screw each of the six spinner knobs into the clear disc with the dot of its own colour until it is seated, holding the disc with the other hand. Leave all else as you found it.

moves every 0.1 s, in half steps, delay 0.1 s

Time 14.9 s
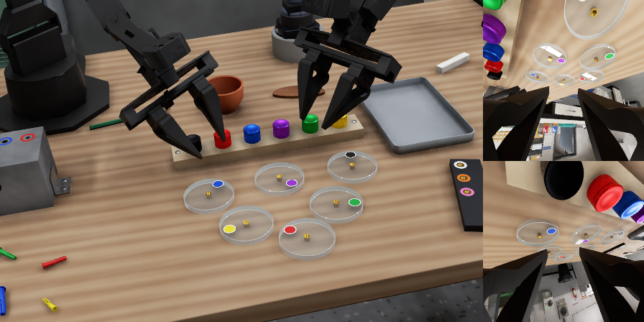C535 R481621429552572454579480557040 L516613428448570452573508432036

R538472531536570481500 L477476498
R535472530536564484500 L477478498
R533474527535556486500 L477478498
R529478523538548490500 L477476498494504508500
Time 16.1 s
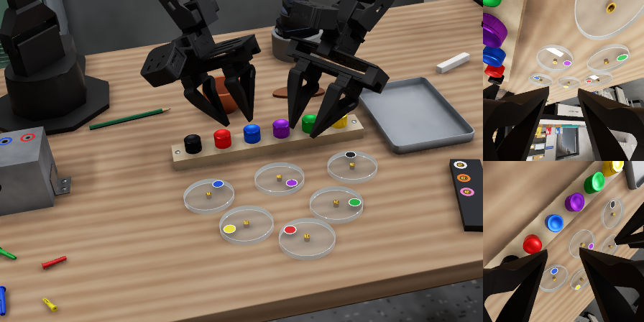C535 R489620442531594483583465457040 L513616428446570453572508431036

R530488517563536479500 L477474498
R530486517563534479500 L477474498
R530486514560532479500 L479474499
R527484511552528478500 L480474498495502507500
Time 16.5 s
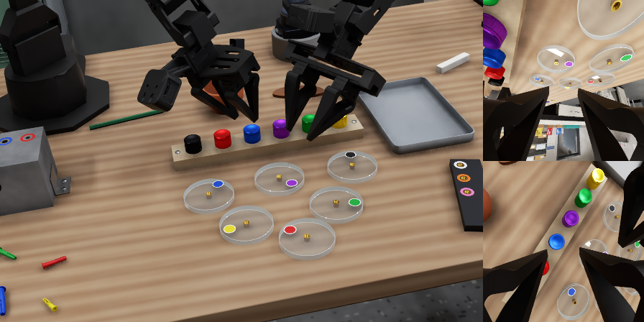C535 R492620446537592510570479432040 L512617428446570453571508430036

R524484507542522481500 L480474498
hold
R515484496512508490500
hold
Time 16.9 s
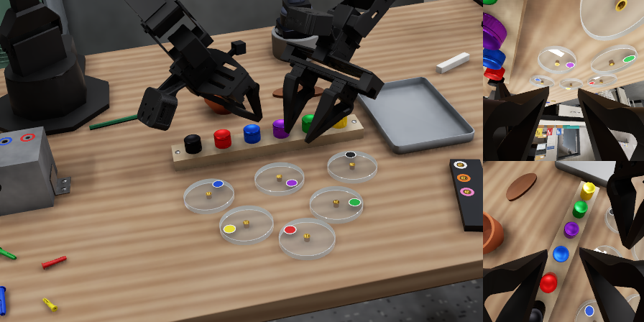C535 R494620449546585525561491421040 L511618428446570453571508430036

hold
R510508497503502500500
R512528498507500505500
R513540500508500506500
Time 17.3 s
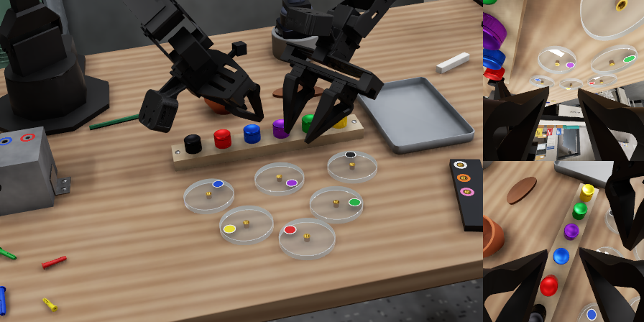C535 R494623449545585527560494421040 L511618428446570453571508430036

R513534500507500505500
R513518500
hold
hold
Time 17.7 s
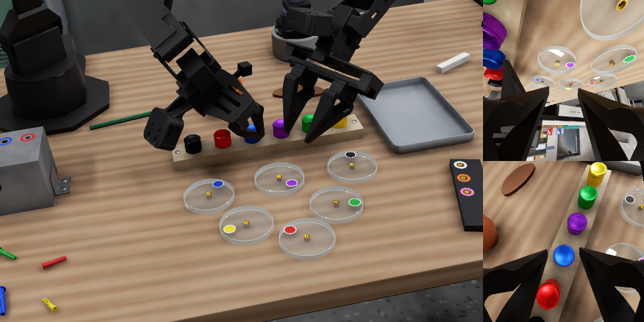C535 R494628450542586531560499420040 L511618428446570453571508430036

R513490494497500497500
R513488494
hold
R513486494497500497460
hold
R512488495
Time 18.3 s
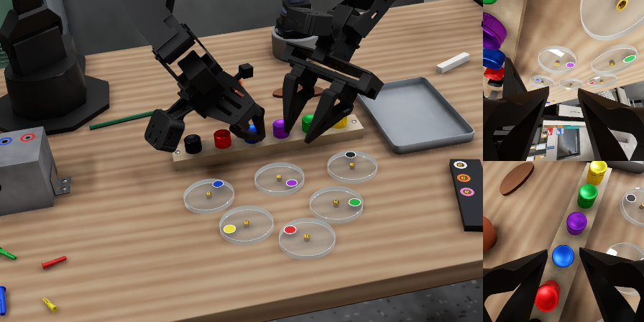C535 R495629450541586531560500420032 L511618428446570453571508430036

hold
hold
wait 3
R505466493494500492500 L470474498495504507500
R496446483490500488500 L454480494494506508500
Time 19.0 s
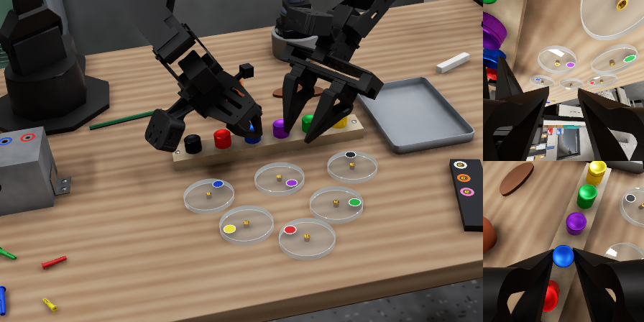C535 R495629450541586531560500420023 L511618428446570453571508430036

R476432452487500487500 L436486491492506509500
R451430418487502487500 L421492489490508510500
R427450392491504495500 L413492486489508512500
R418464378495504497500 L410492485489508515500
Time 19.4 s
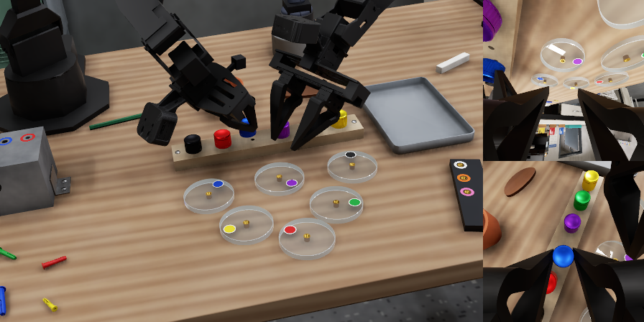C535 R490623444544585529561495421024 L503621426443568453569508428036

R415468378 L414490483489506515500
R419476385496498498500 L419488483489506515500
R451490408497482500500 L423486485489506515500
R489504436498462501500 L429484489487506516500
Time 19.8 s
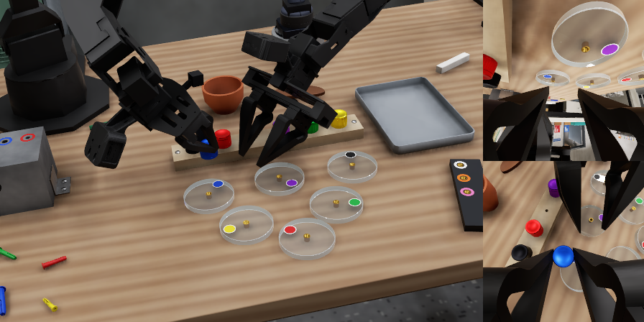C535 R476621427544585528560495420024 L492625424439563452567509426036

R523512465501452502500 L438480491489504515500
R539514484501454502500 L449474495490504513500
R536506494500468500500 L463468496
L475464497492502509500
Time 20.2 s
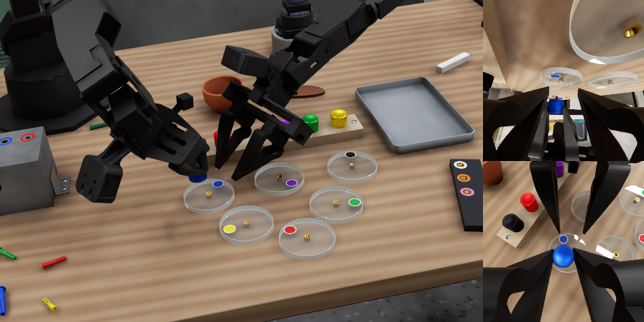C535 R477624421535585538576498435023 L485628423435559452565509424036

hold
hold
R502496493 L489468496
R498508494499500498500 L491476492
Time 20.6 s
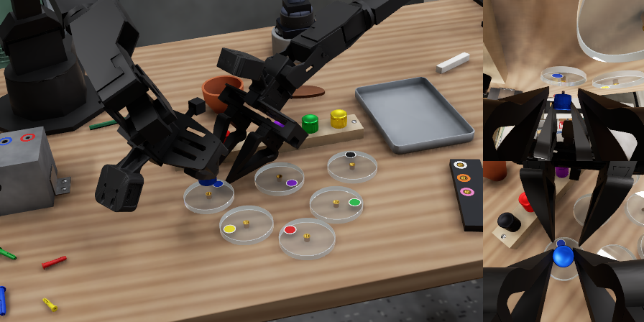C535 R479625422533585540579498439023 L484628422435558451565509424036

R496514493 L494490492495500504500
R496516495 L496500493
R496510495499502498500 L496502493497500503500
L498498494497500503500
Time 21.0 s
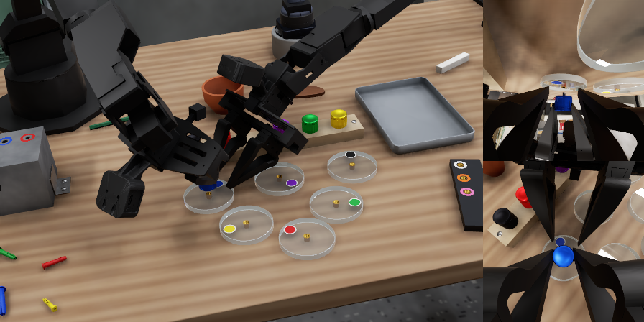C535 R479628422533585541580498439023 L484631422435559451564508424036

L497496497498500501500
hold
L499496498
hold
R502492496
R506484498497502497500 L500496500
R508478501495502497500 L500496500500500500500
R508486504496500498500
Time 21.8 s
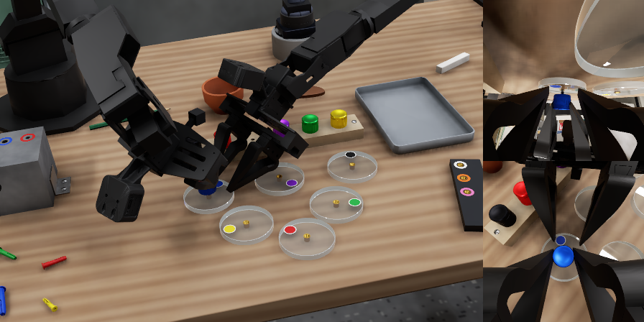C535 R478629422533585540579498439023 L484631422435558451565508424036

R508494504497498497500
R507498502499498498500
R505500503
hold
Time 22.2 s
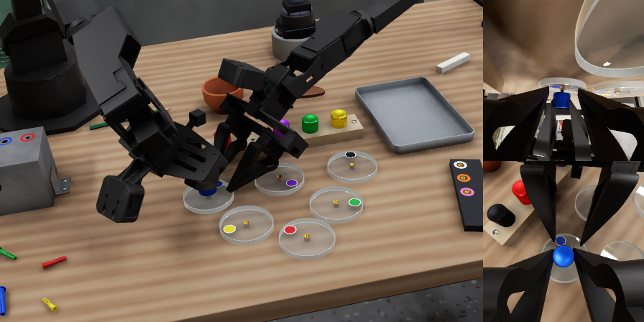C535 R478629422533586540579498439023 L484632422435558451565508424036

hold
R506480492496500495500
R506464485493502495500
R506460482
R506458482
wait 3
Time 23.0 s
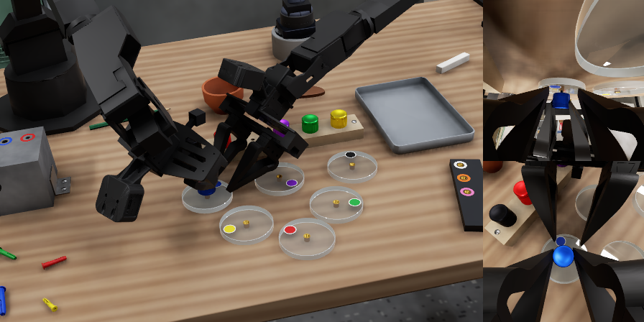C535 R478629422532586541579499439024 L484632422435558451565508424036

hold
R509470492
R509476498492500494500
R508488501496498495500
R507500505499498498500
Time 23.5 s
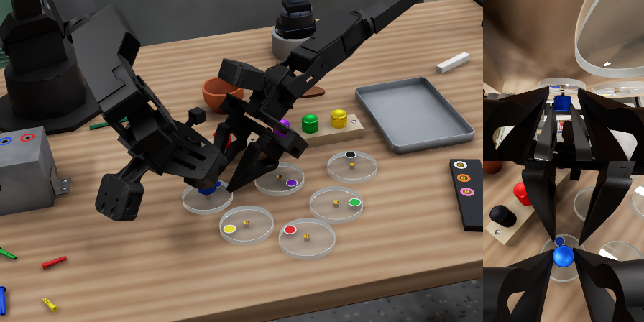C535 R478628421533586540579498439024 L484632422435558451565508424036

R507502505
R505506506
R504504505
hold
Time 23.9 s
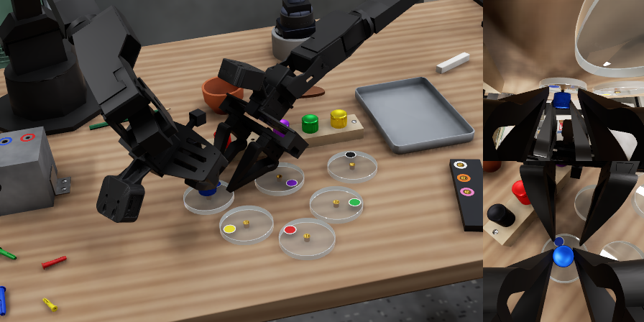C535 R478629422533586540579498439024 L484631422435558451565508424036

hold
R503492497499530498500
R502484490497562500500
R504482492497586500500
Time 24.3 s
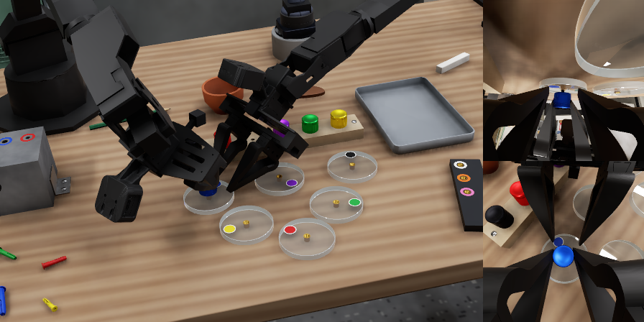C535 R479629422536585538575498434024 L484632422435558451565508424036

R506484495496594498500
R507484496496596498500
R507486496497596497500
R507486496496596498500
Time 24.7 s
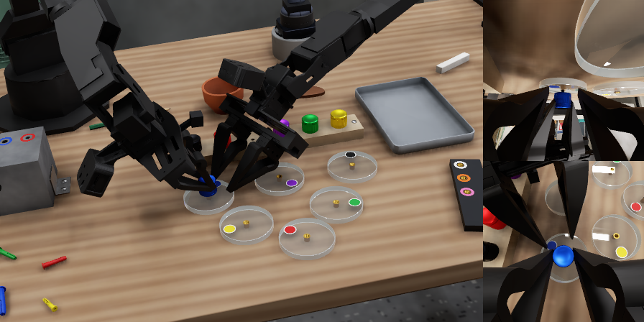C535 R479630421548586517532500405023 L484631422435558451565508424036

R506486498496596498500
R505488496496596498500
R503488497496594498500
R502488496494592499500
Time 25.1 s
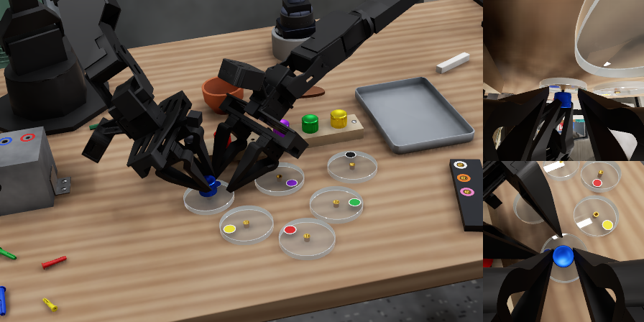C535 R479630421549587490479501402023 L484631422435558451565508424036

R501486494493586501500
R503484495493562501500
R503484495492532499500
R505482496
